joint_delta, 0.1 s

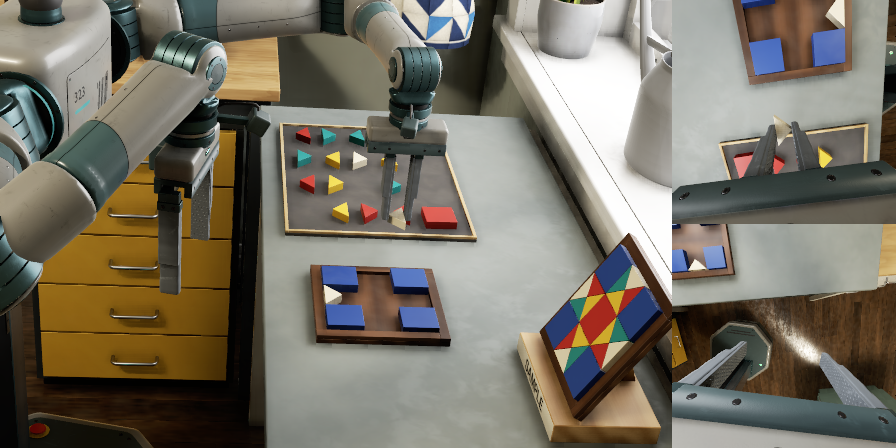R joints 108 70 -73 132 -61 110 -111, 380 -352 227, 0 0 -100, 0 -100 0, 128. L joints 96 31 -92 99 95 -91 -9, 614 138 76, -1 1 -100, -97 -23 1, 27. Torso joints 637. Camera 706 -1547 967, -10 87 -48, 98 16 8

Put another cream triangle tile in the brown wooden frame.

R501500500499501500500500 L498409498417498507508495
